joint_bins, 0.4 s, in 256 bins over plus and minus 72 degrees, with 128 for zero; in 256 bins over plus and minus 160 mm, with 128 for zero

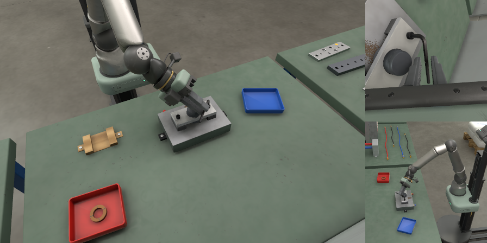R joints -12 18 -8 111 77 36 -11, 604 179 969, 49 60 -63, 46 44 77, 17. Torso joints 406. Camera 990 -28 1443, -59 22 -77, 39 92 -4

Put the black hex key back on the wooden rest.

129 128 127 136 157 133 100 39 128
